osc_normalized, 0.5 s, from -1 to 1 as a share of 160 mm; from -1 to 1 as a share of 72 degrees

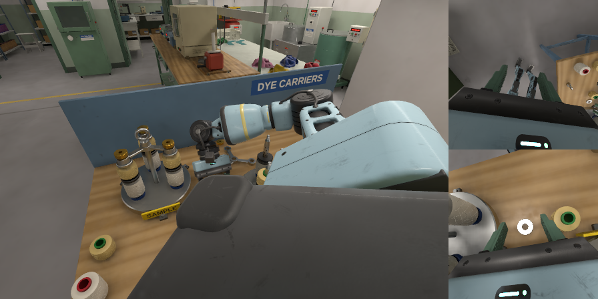R 309 -446 74, -41 41 -82, 70 72 1, 69. L 398 253 317, 0 1 -100, 31 -95 -1, 64. Base. Head -66 38. Camera 123 -79 578, 32 -72 -61, -91 -41 0

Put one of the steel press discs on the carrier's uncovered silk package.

[-0.014, -0.008, -0.186, 0.000, 0.000, 0.000, -0.26, 0.000, 0.000, 0.000, 0.000, 0.000, 0.000, -0.16, 0.000, 0.000, 0.000, 0.000, 0.000]
